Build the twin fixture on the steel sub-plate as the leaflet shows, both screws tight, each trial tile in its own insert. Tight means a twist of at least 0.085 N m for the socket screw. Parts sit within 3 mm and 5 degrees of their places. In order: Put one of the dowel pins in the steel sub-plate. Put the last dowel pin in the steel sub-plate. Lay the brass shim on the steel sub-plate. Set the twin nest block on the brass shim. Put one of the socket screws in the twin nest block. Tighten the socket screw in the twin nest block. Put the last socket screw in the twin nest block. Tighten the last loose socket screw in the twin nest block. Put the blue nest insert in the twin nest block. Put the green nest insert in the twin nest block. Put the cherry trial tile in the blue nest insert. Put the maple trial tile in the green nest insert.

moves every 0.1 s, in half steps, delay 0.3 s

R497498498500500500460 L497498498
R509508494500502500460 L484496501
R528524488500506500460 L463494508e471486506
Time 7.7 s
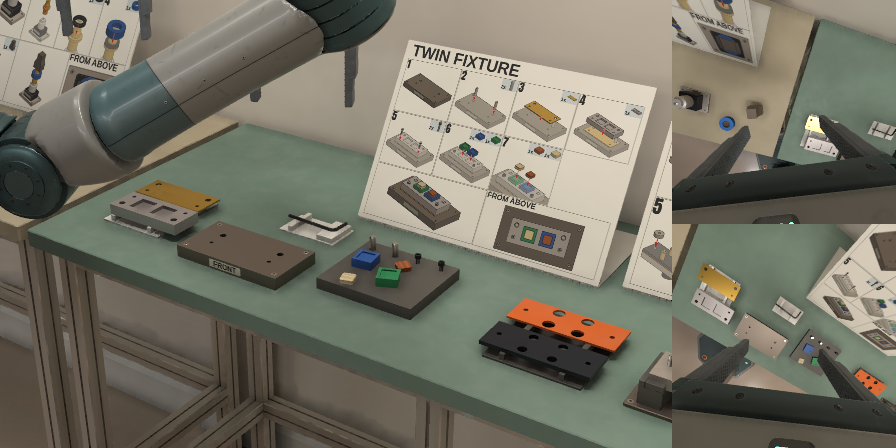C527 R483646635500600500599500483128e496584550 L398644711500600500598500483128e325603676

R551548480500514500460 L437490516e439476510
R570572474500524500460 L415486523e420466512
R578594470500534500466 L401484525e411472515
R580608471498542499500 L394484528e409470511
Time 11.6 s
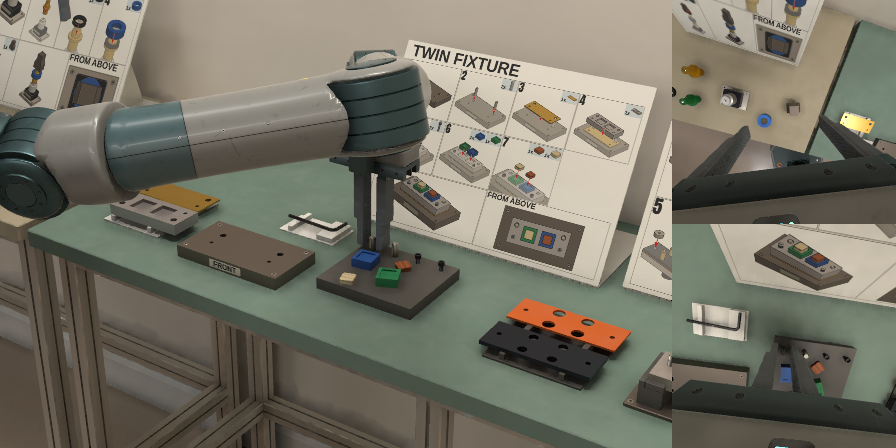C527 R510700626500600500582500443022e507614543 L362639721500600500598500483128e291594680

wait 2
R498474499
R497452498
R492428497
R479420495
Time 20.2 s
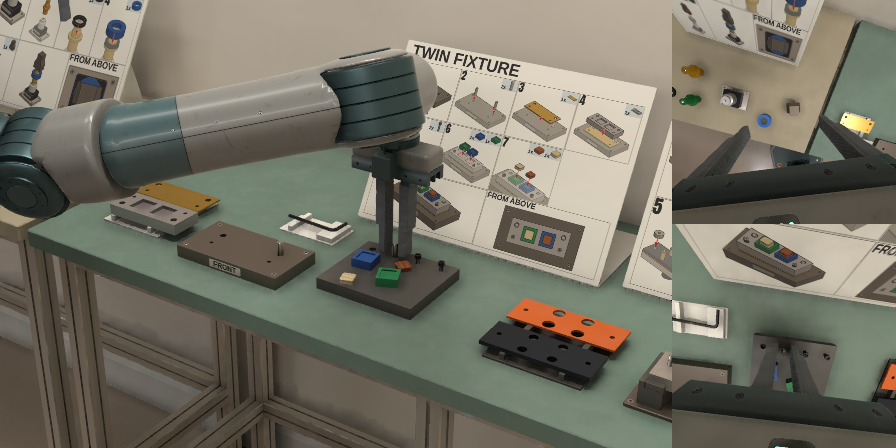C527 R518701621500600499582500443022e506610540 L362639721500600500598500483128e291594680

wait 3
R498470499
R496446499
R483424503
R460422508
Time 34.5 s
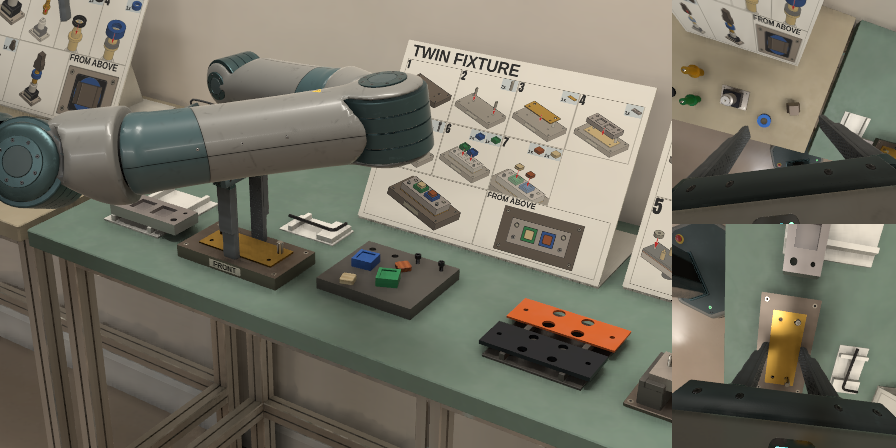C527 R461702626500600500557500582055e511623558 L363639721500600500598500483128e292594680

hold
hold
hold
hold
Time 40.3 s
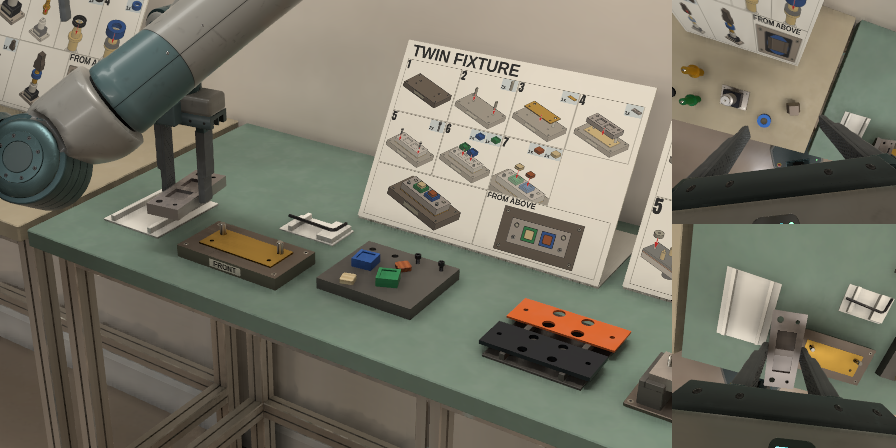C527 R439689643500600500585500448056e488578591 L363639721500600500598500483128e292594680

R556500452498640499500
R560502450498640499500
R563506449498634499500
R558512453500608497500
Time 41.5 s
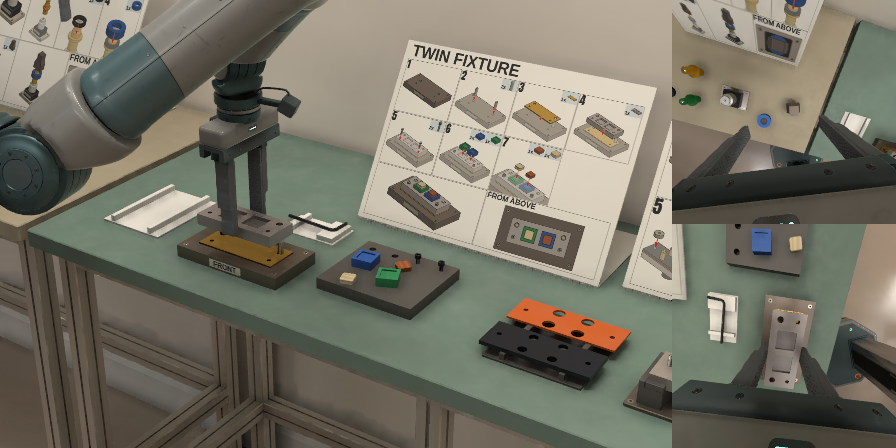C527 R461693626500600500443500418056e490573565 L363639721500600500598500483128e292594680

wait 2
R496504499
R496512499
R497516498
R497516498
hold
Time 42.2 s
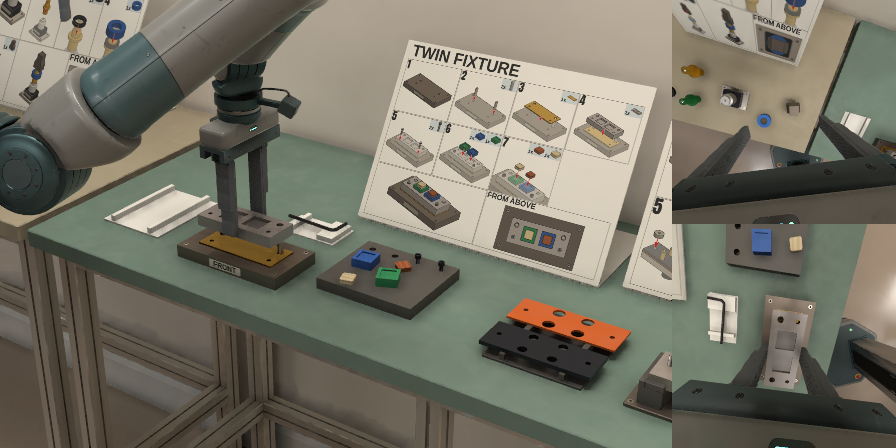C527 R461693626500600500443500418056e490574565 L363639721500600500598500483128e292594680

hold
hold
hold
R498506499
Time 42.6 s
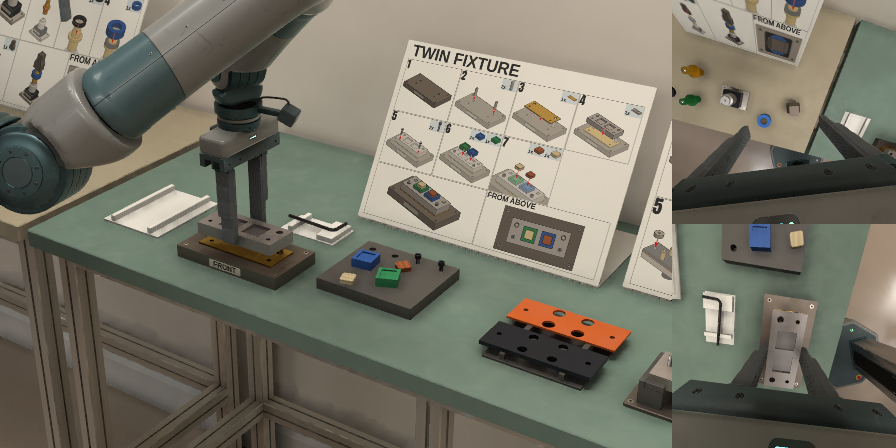C527 R461696626500600500443500418056e491575568 L363639721500600500598500483128e292594680

R498514499
R498518499
R498516499
R497510498
hold
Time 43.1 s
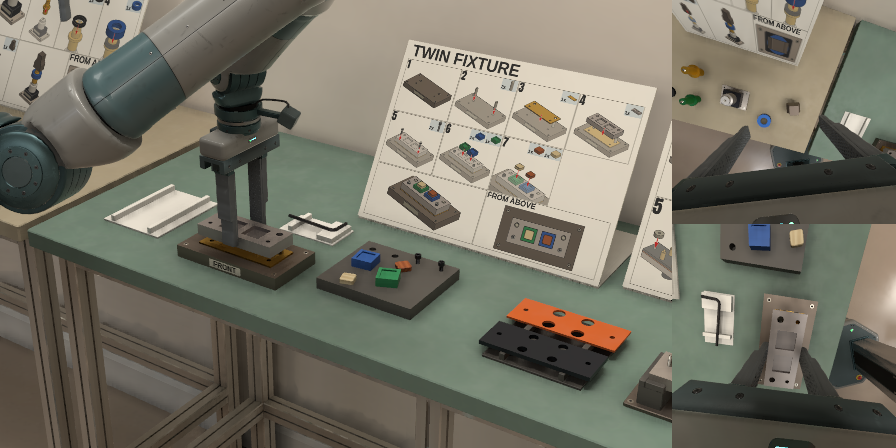C527 R461697626500600500443500418056e491575568 L363639721500600500598500483128e292594680

hold
hold
hold
hold
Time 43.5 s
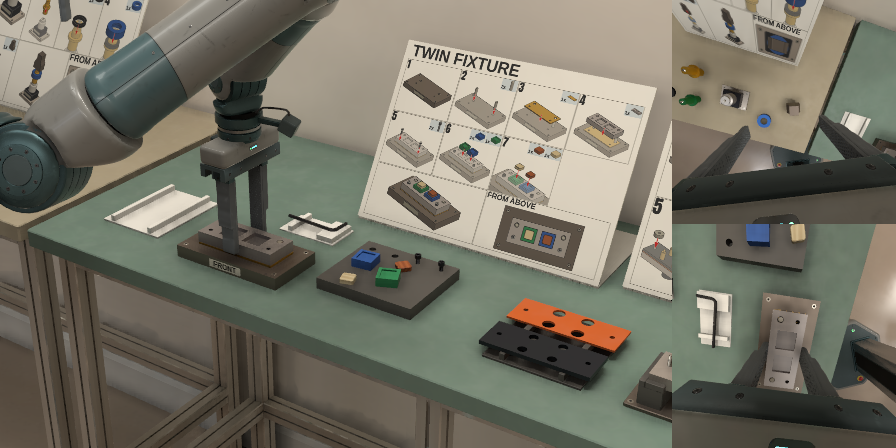C527 R461700626500600500443500418056e492576570 L363639721500600500598500483128e292594680

R498498499500498500514
R498498499500498500508
hold
hold
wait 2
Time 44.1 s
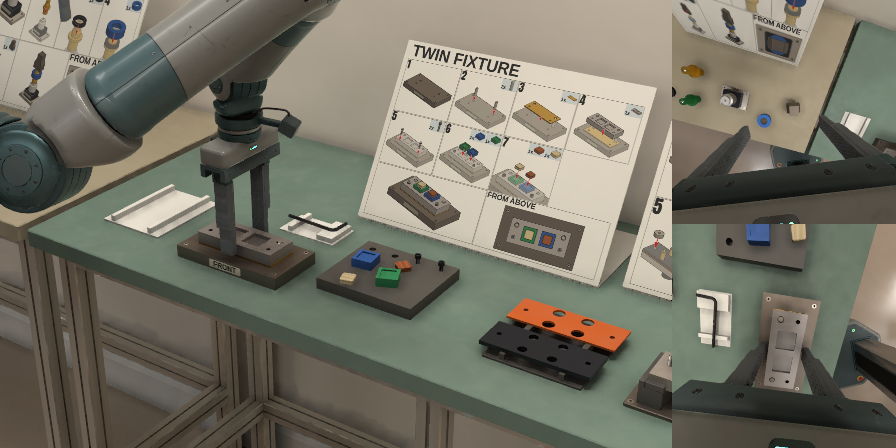C527 R461700626500600500444500417064e492577570 L363639721500600500598500483128e292594680

R498476496
R503454495500494500500
R530446492500466500500
R561454487500434500460
R588470484500406500460
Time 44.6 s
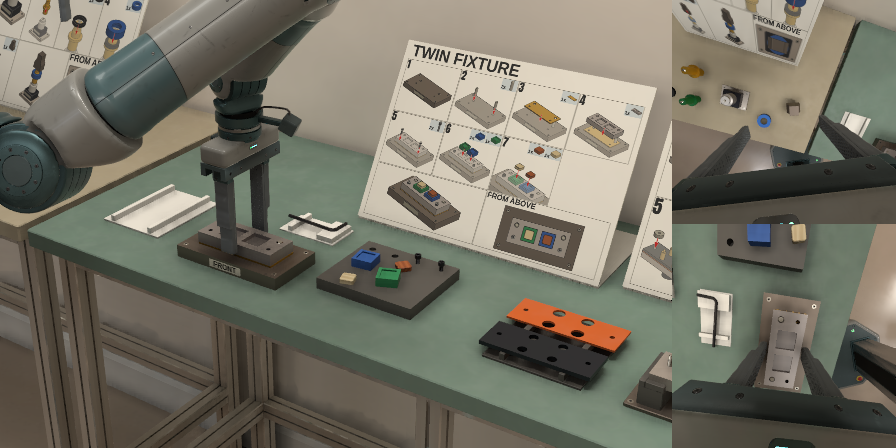C527 R461699626500600500444500417064e492577570 L363639721500600500598500483128e292594680

R600480480500392500463e543582408
R605488479498388499500e542586417
R607492478498386499500e533578430
R609494477500386497500e521562446
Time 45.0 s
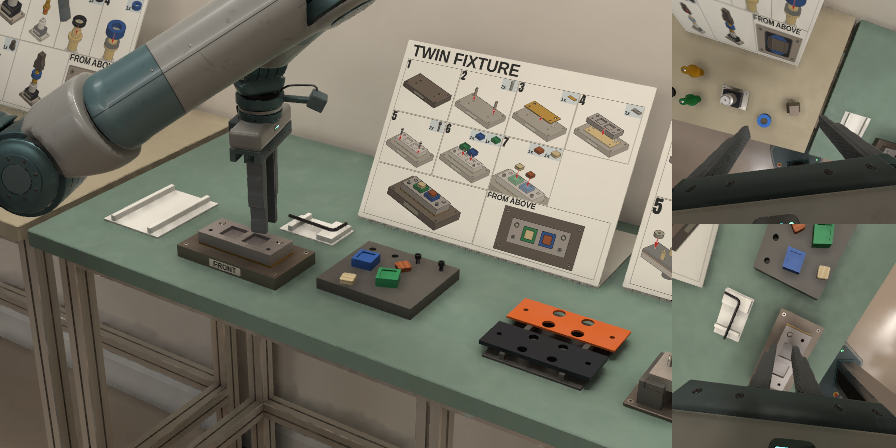C527 R471692625500600501477500403024e494579557 L363639721500600500598500483128e292594680

R609496477500386497500
R612498477500388497500
R613502475500390497500
R616504475500390497500
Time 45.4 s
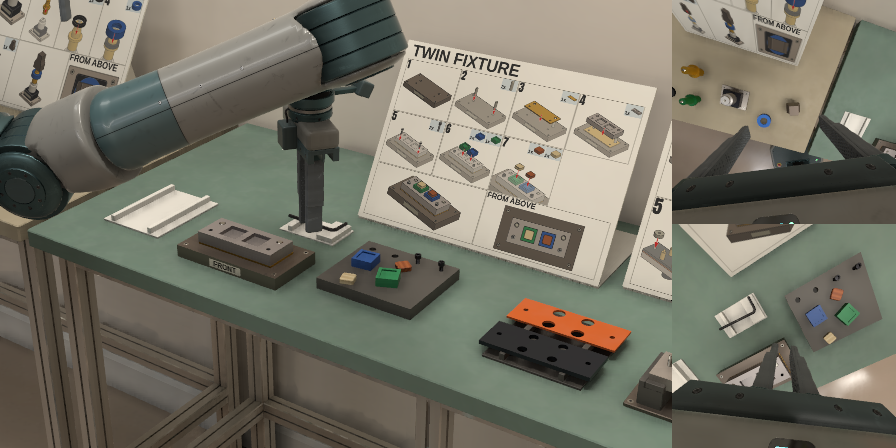C527 R488690622499600501539501408022e500592543 L363639721500600500598500483128e292594680

R618508476500394497500
R621512475500398497500
R608518479500418497500
R587522481500444497500
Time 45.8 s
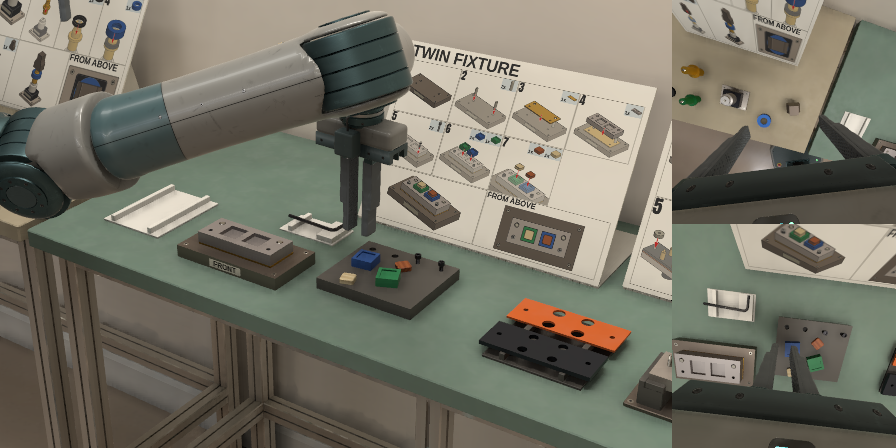C527 R506691618499600501585502448022e501599537 L363639721500600500598500483128e292594680

R556520486500470497500
R531512490
hold
hold
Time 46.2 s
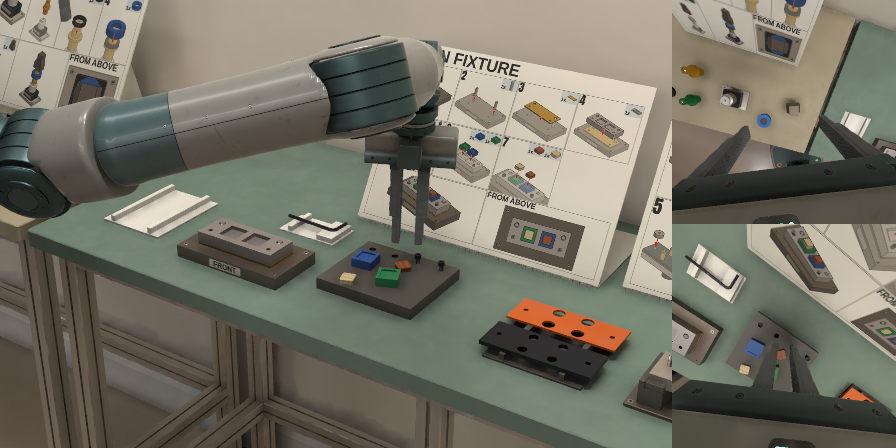C527 R523694616498600500599502488022e503605535 L363639721500600500598500483128e291594680

R500498497500500497500
R498498499
hold
hold
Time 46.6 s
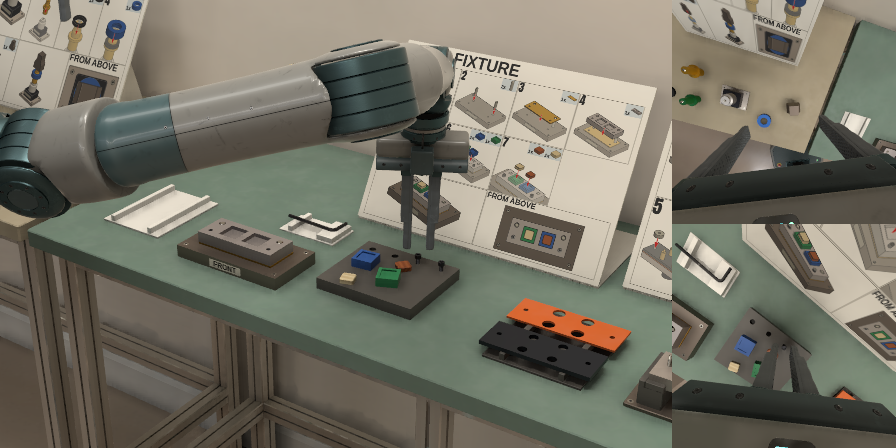C527 R526695615499600500600501492022e504606535 L363639721500600500598500483128e291594680

hold
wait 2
R497508498
R497518498
R498524496
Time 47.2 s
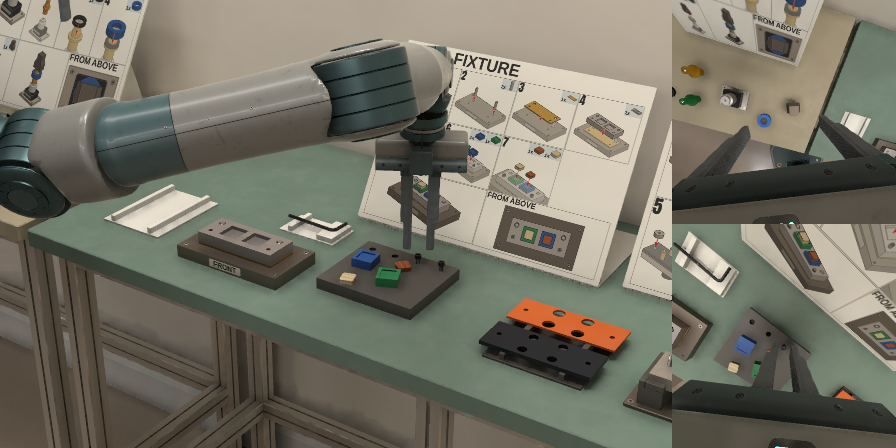C527 R526695615500600500600500492022e504606535 L363639721500600500598500483128e291594680

R500524497
hold
hold
hold
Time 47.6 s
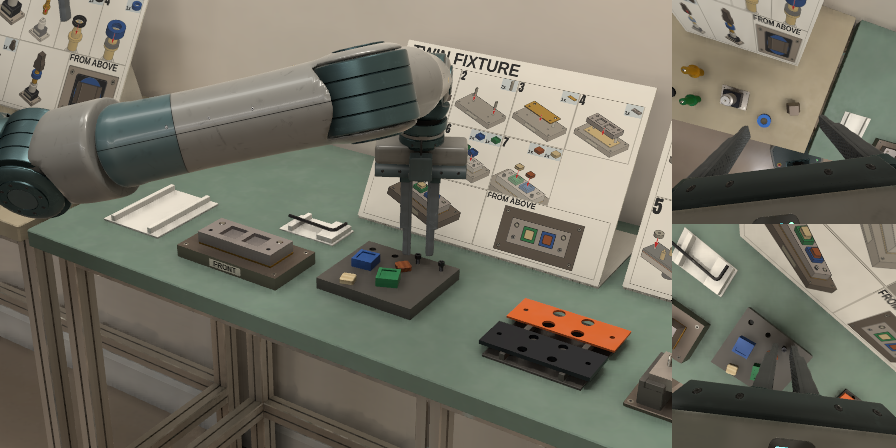C527 R526698615500600500600500492022e504607536 L363639721500600500598500483128e291594680

R497498498
hold
hold
R498498499500500500478
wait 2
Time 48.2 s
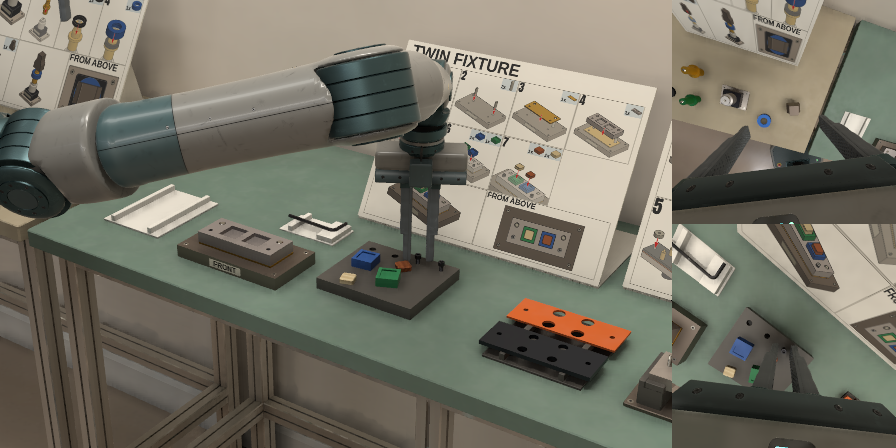C527 R526700615500600500600500492022e504607536 L363639721500600500598500483128e291594680

hold
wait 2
R497474498
R496450499500498500500
R493424500501490498500
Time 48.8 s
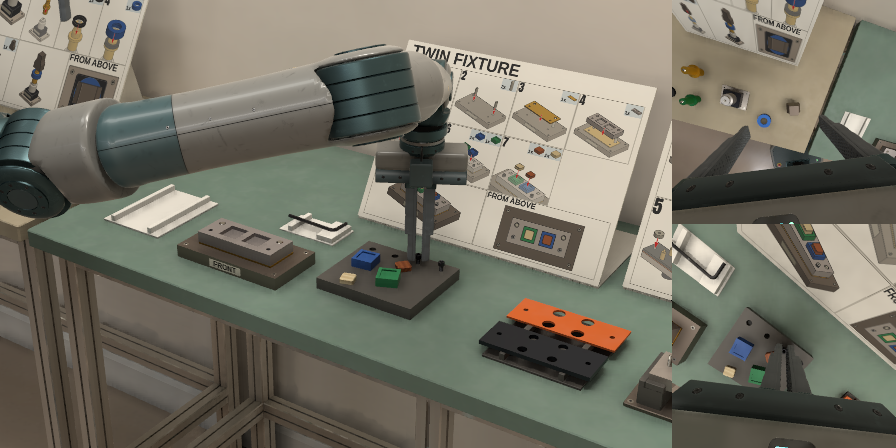C527 R526700615500600500600500492009e504608536 L363639721500600500598500483128e291594680

R487418498500476500500
R470430498500444500500
R450452499499408502500
R435472498500382500500
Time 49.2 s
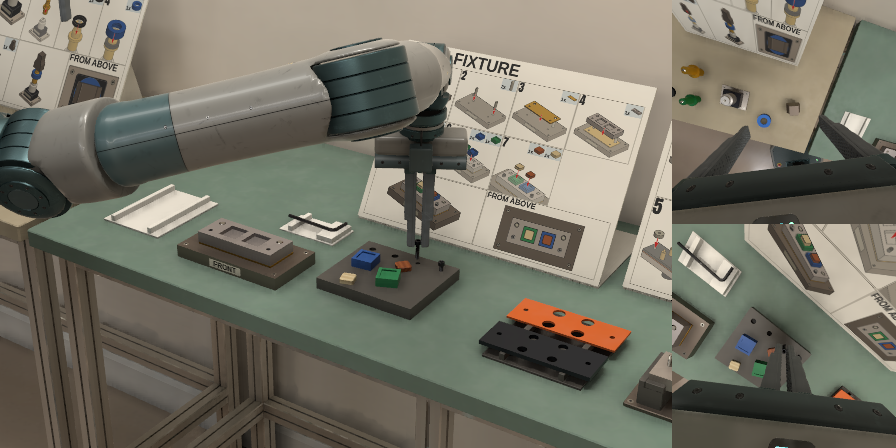C527 R526693615500600500600500495009e503606535 L363639721500600500598500483128e291594680

R428482498500370500500
R427488500502368501500
R425490498500366503500
R425492498499366502500
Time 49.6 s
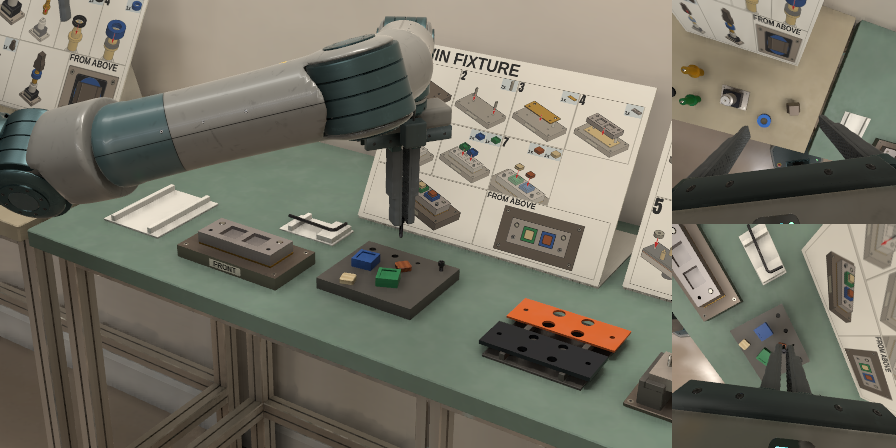C527 R518685615500600500590500543009e502604532 L363639721500600500598500483128e292594680

R424494500499366502500
R424496500500366500500
R424496500502366501500
R422498499502366501500
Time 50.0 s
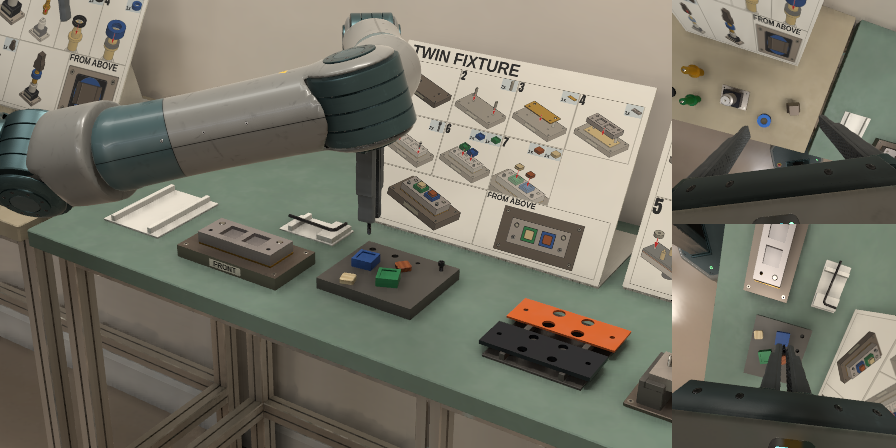C527 R506684615500600500536500593009e502606530 L363639721500600500598500483128e292594680

R420498499499366502500
R417500500499366502500
R415502499499366502500
R412506499500368503500
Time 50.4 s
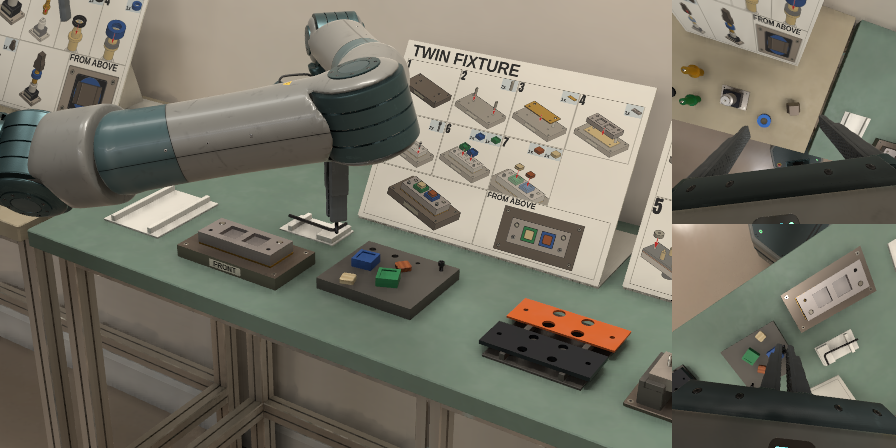C527 R494684615500600500463500593009e503610530 L363639721500600500598500483128e292594680

R411510498502374501500
R420514499502402501500
R434518500500434500500
R457516499499466502500
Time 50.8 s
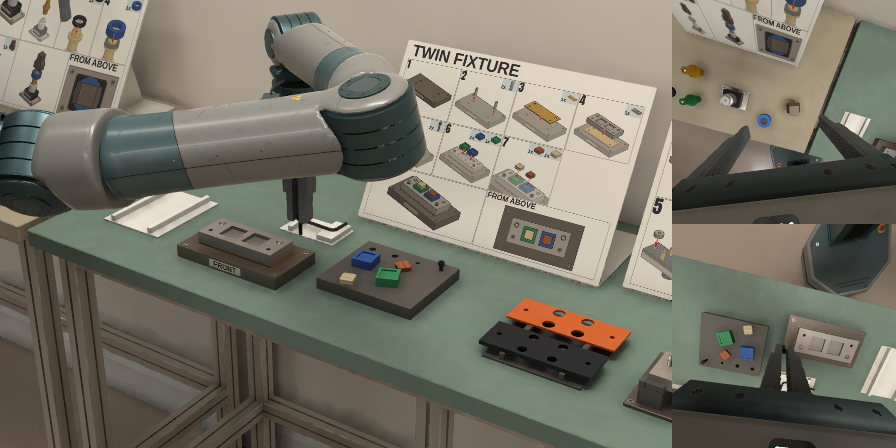C527 R481684615500600500409500542009e506616534 L363639721500600500598500483128e292594680

hold
hold
hold
hold
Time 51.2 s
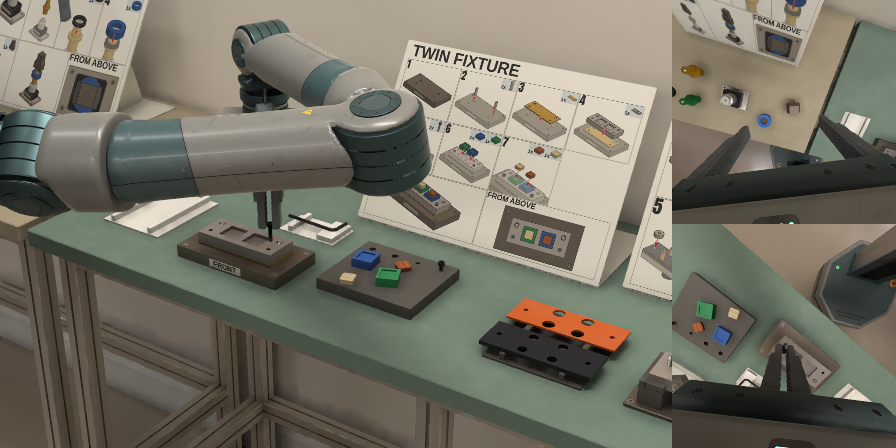C527 R471687615500600500400500506009e508623539 L363639721500600500598500483128e292594680

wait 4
R498500499500486500500
R498502499500472500500
R497504500500460500500
R497506500501456498500
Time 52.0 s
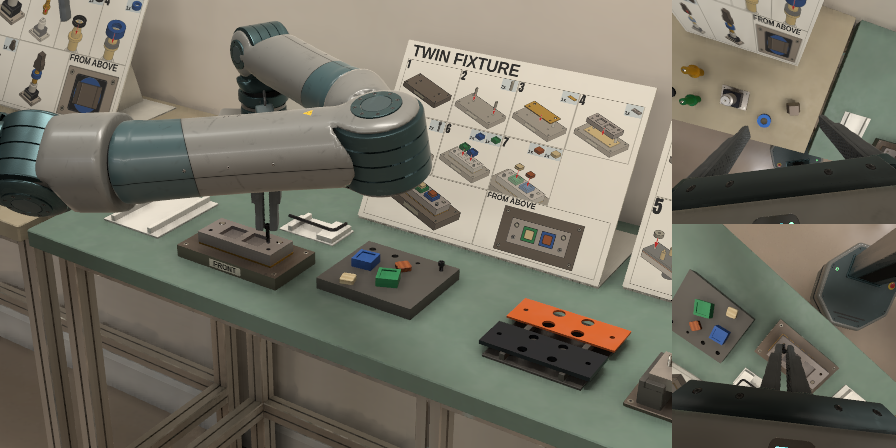C527 R470688615500600500400500505009e509623540 L363639721500600500598500483128e292594680

R497506500501458498500
R498506499501464498500
R498510499500476500500
R498514499
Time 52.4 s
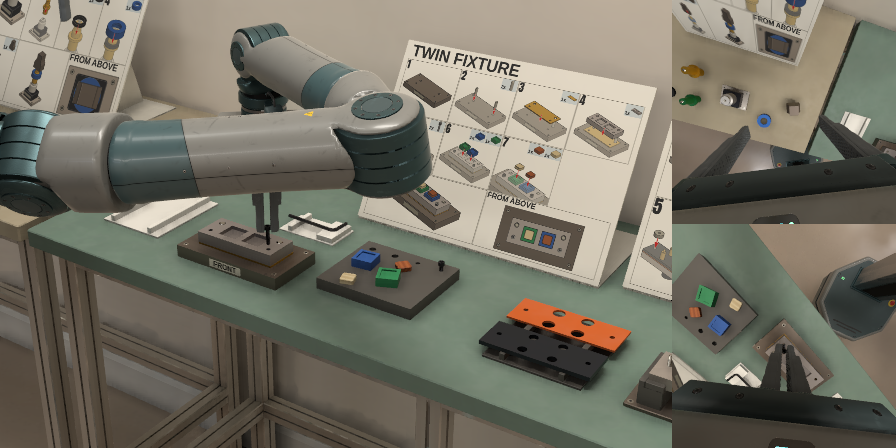C527 R470688615500600500401500487009e509624540 L363639721500600500598500483128e292594680

R498512499
hold
hold
hold
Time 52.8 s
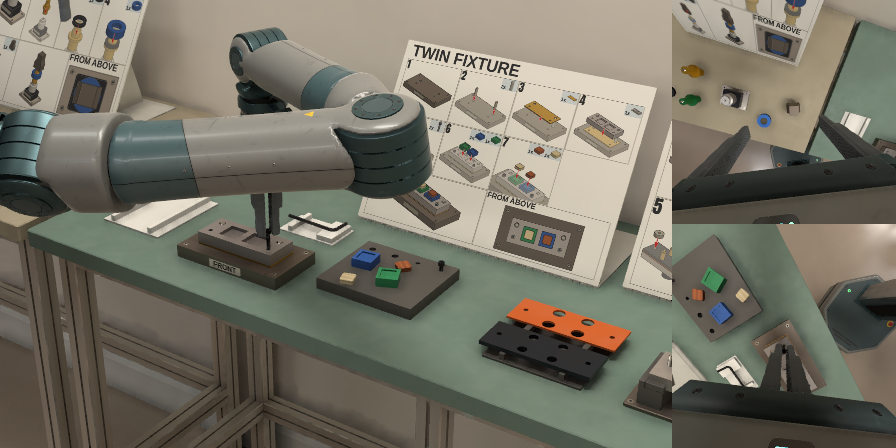C527 R470690615500600500404500472009e509624540 L363639721500600500598500483128e292594680

R498508499
R500518497
R500524497
R497524498
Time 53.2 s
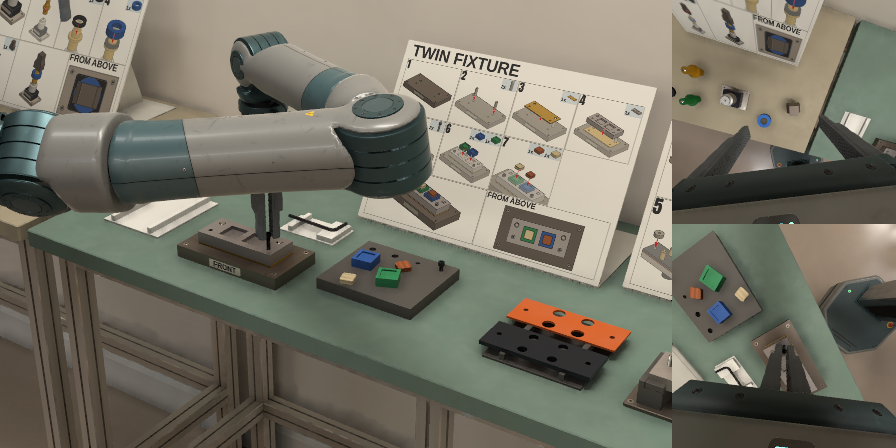C527 R470691616500600500404500471009e509624540 L363639721500600500598500483128e292594680

R497516498
hold
hold
hold
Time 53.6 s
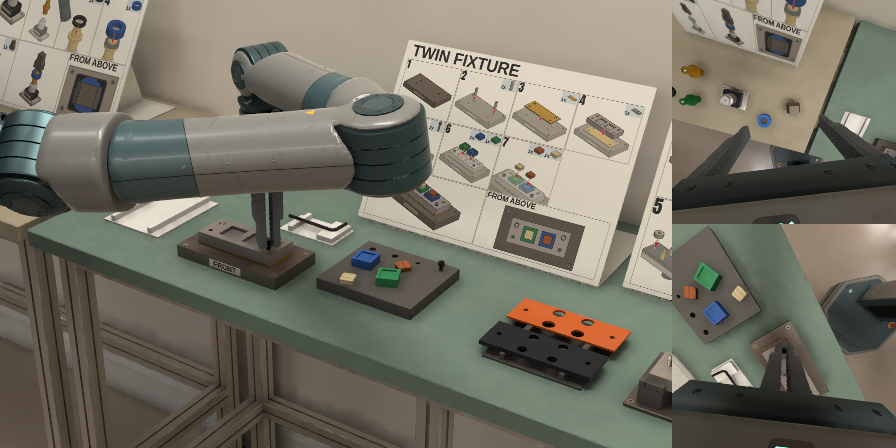C527 R470695615500600499404500471009e509624540 L363639721500600500598500483128e292594680

R498500499500546500500
R498500499501594498500
R498500499501630498500
R498500499501644498500
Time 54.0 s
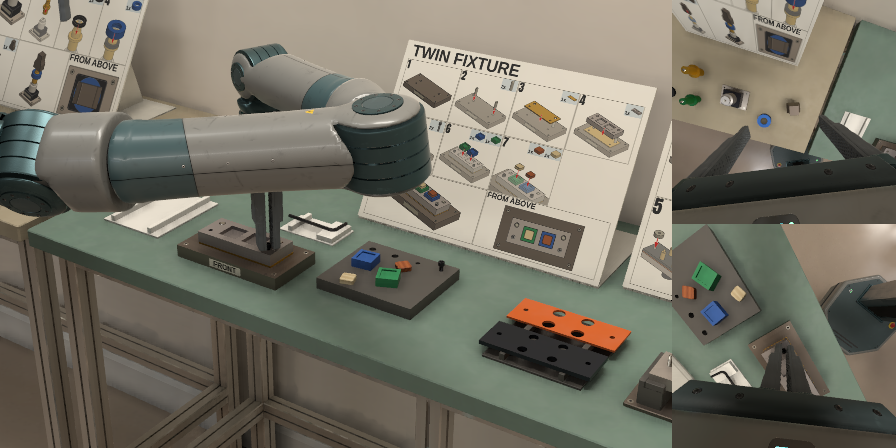C527 R470696615500600499404500472009e509624540 L363639721500600500598500483128e292594680

R498500499500648500500
R498500499500650500500
R498500499500652500500
R498500499500652500500e500506503
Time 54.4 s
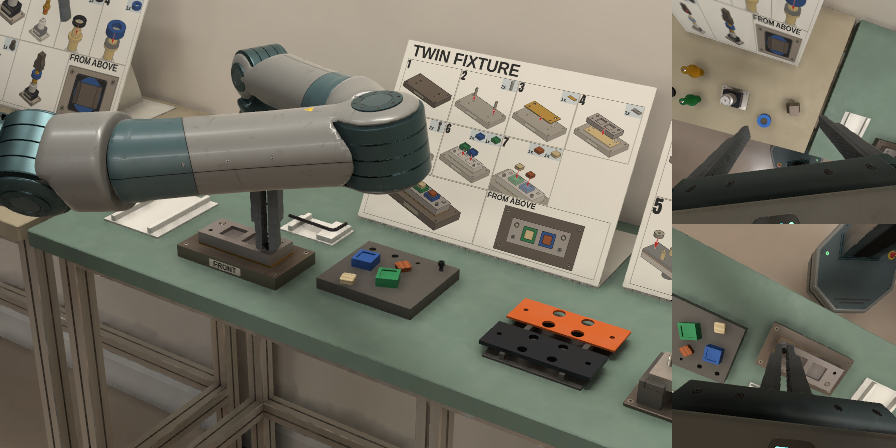C527 R470696615500600500408500539009e509623540 L363639721500600500598500483128e292594680

R498500499498652499500
R498500499498650499500
R498500499498650499500
R497500500500650500500
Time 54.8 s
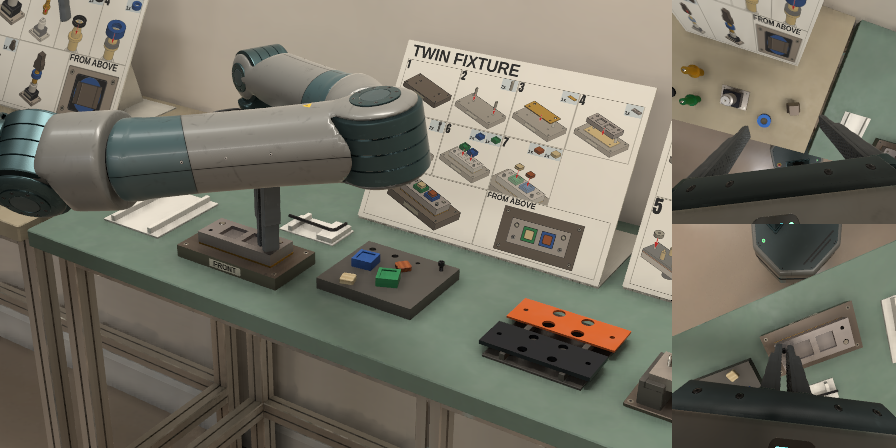C527 R470696615499600500467500595009e508621539 L363639721500600500598500483128e292594680

R498500499501650498500
R498500499500650500500
R498500499500652500500
R498500499500652500500
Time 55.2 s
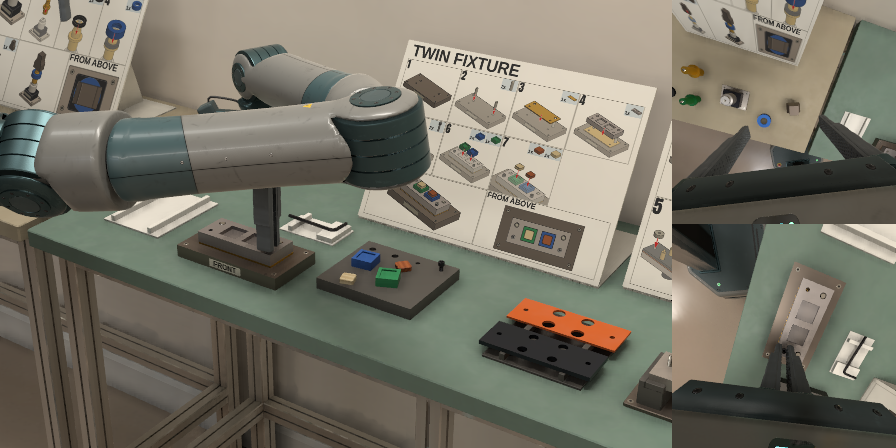C527 R470696615499600500548500588009e508621540 L363639721500600500598500483128e292594680

R498500499498652499500
R498500499498650499500e503508510
R498500499500650500500
R497500500500650500500
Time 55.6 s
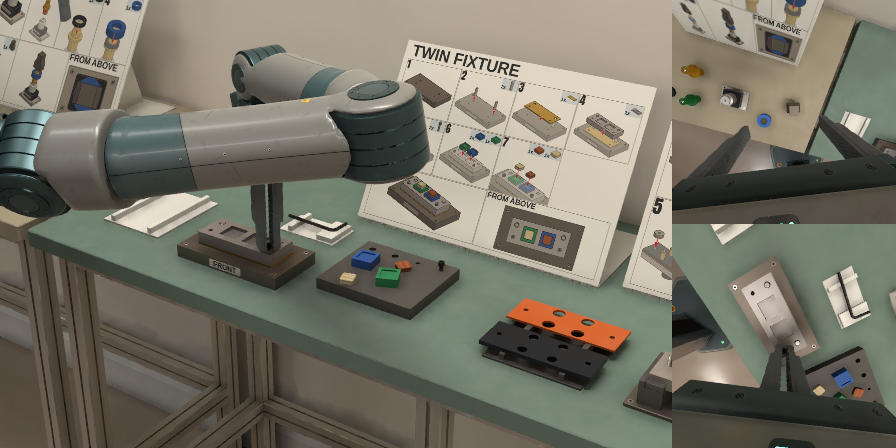C527 R470696615500600500597500523009e508620539 L363639721500600500598500483128e292594680

R498500499500652500500
R498500499500652500500e501506506
R498500499501650498500
R498500499501650498500
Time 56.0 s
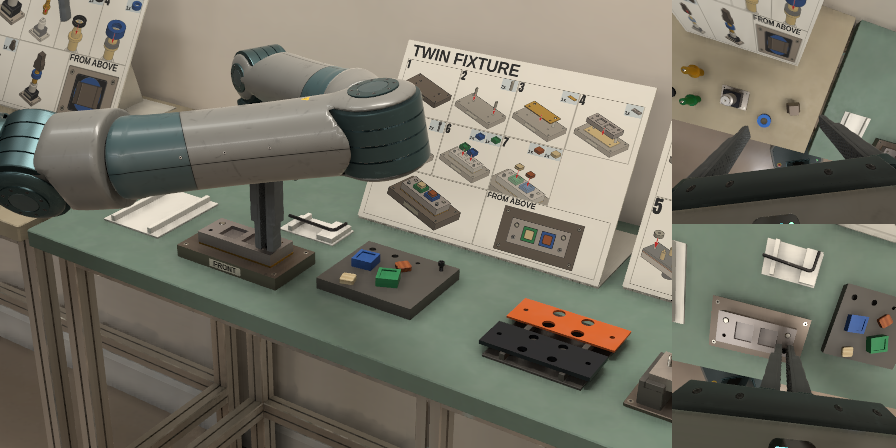C527 R470696615500600500582500443009e508619540 L363639721500600500598500483128e292594680

R498500499500650500500
R498500499500650500500
R498500499500650500500
R498500499500618500500
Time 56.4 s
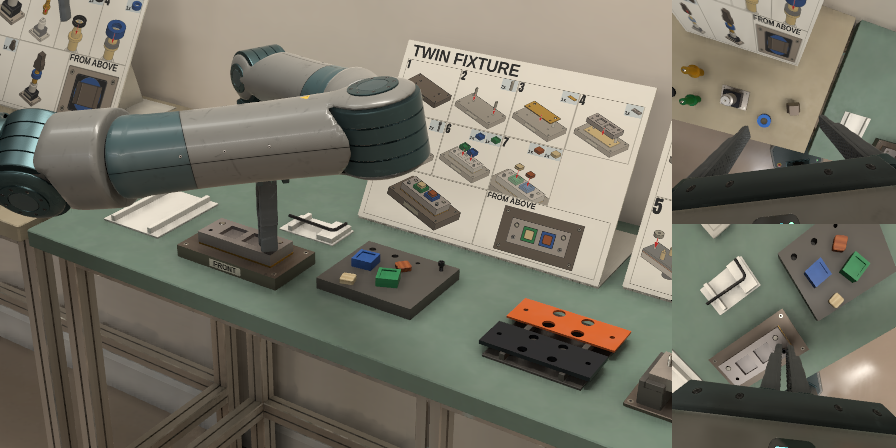C527 R470696615500600500512500401009e508619540 L363639721500600500598500483128e292594680

R498500499500572500500
hold
hold
hold
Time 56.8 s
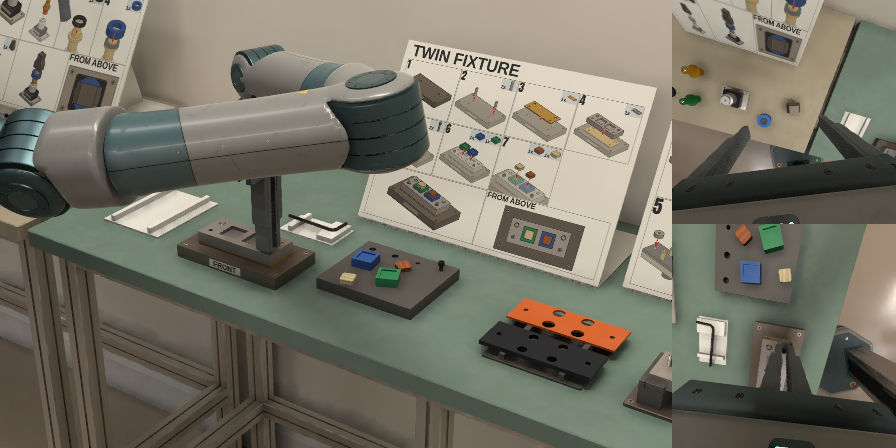C527 R470696615500600500441500419009e508617540 L363639721500600500598500483128e292594680

hold
R498498499500490500514
R498498499500472500505
R498498499500432500500
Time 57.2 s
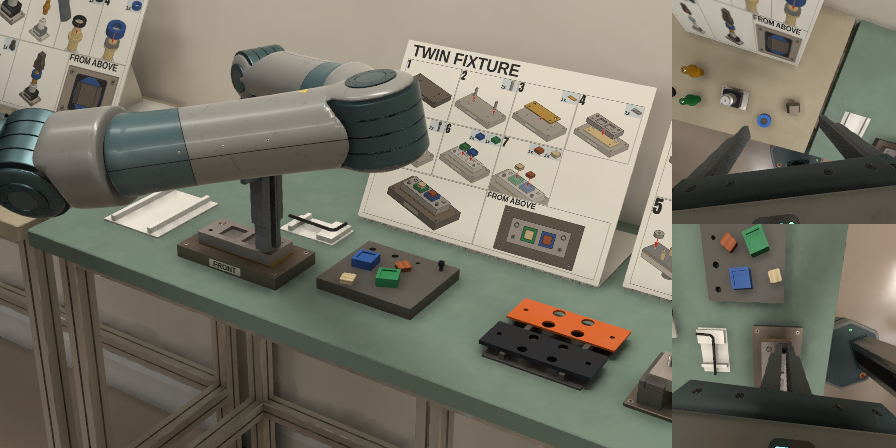C527 R470696615500600500435500424009e507616540 L363639721500600500598500483128e292594680

R498498499500394500500
R498498499500366500500
R498498499500354500500
R498498499500350500500e505520503
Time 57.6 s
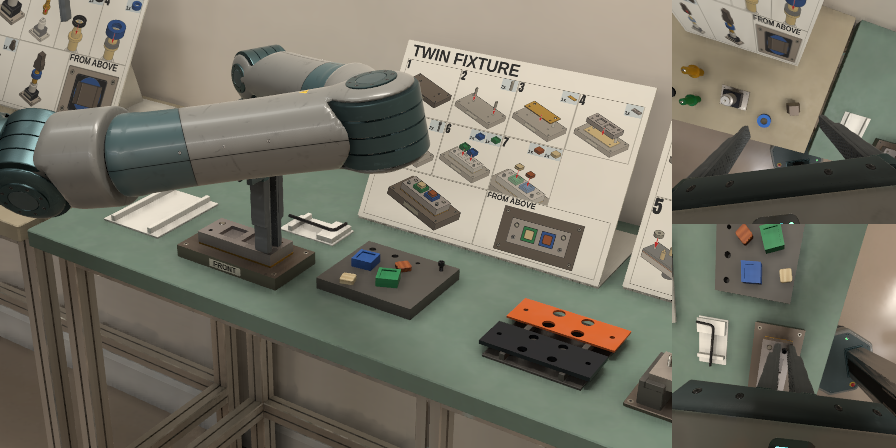C527 R470696616500600500452500412014e508617540 L363639721500600500598500483128e292594680

R498498499500348500500
R497498498500348500500
R497498498500348500500
R497498498500348500500
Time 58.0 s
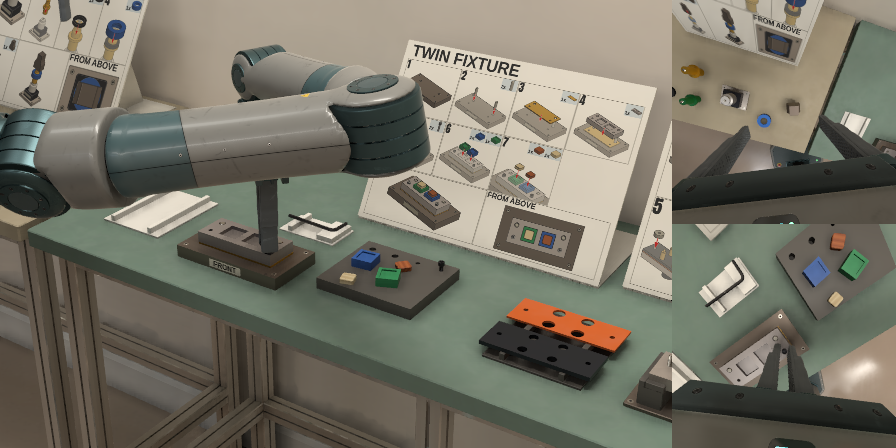C527 R471696616500600500530500405014e508618540 L363639721500600500598500483128e292594680

R500498497500348500500
R500498497500348500500
R500498497500348500500
R498498499502348501500
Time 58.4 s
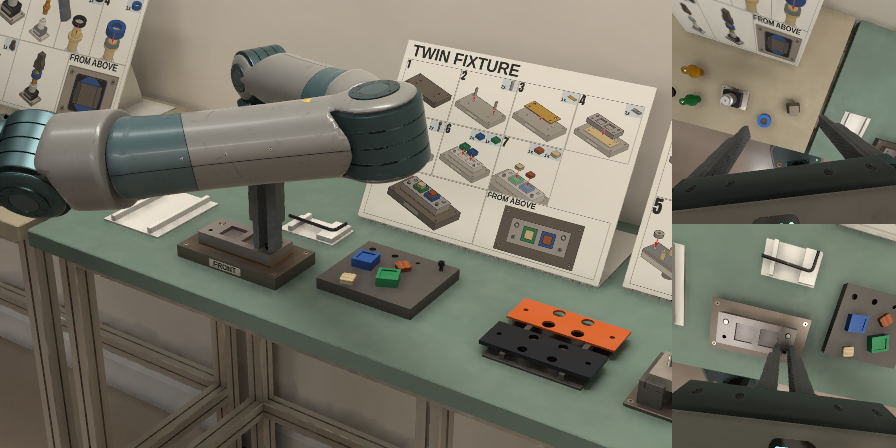C527 R470696616500600500592500460014e508620540 L363639721500600500598500483128e292594680

R498498499502348501500
R498498499502348501500e503516502
R498498499501348498500
R498498499501346498500
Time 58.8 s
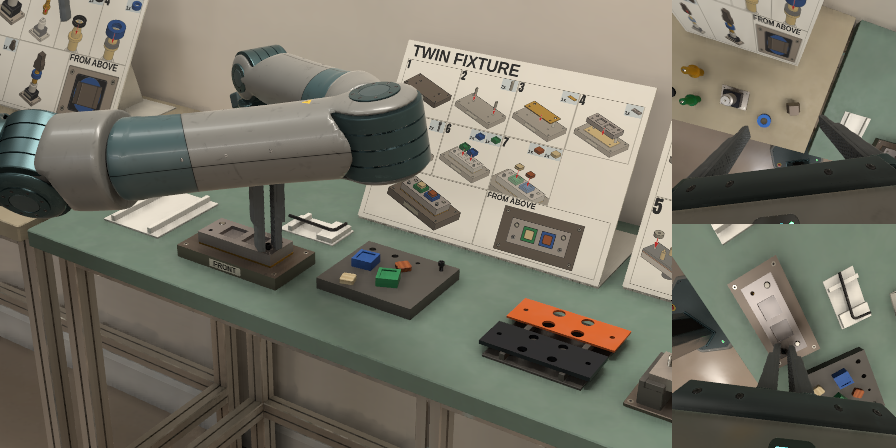C527 R470696616499600500590501543014e508620540 L363639721500600500598500483128e292594680

R497498498501346498500
R497498498500348500500
R497498498500348500500
R498498499500348500500
